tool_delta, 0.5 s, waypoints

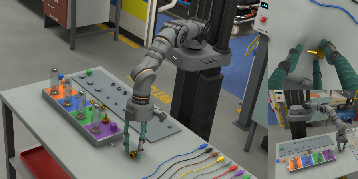R 97 970 1235, 0 98 -19, 39 -18 -90, 52. Base. Camera 990, 5 50 87, 100 -9 0

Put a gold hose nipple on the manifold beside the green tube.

R500500501500500500474 B500500500
